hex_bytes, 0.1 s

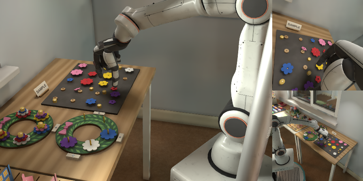R -125 589 1079, 0 100 -1, -63 1 78, 49, tips 21 18 177, 21 115 178, 9 62 105, -14 57 94, -30 55 85. Base. Camera 683, -1 52 86, 100 2 0

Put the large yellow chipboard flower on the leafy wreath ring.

7518F18288018017D4A2B800800800800800800800800800800800800800800800800800800
